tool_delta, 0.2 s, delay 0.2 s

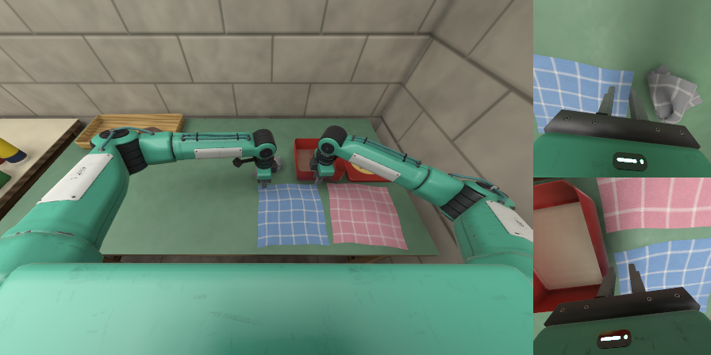R 204 591 414, 0 100 1, 3 1 -100, 25. L -10 596 402, 0 100 0, -3 0 100, 27. Base. Head 0 54. Camera 660, 0 81 58, 100 0 0

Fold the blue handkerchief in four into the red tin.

R497501537 L504502533500500500500 B500500500
